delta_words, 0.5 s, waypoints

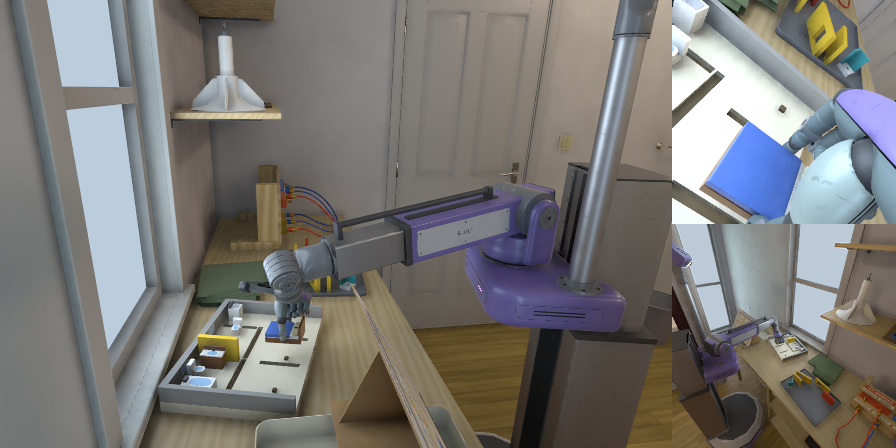R -112 555 900, -2 100 -1, 11 2 99, 31, tips 15 11 122, 15 80 123, 7 33 75, -8 30 69, -17 31 61. Base. Camera 1471, 0 30 95, 100 -1 0

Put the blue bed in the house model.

R down 53 tipleft 1 close 15t500506500i501492500m500500500r500500499l501500501 B500500500
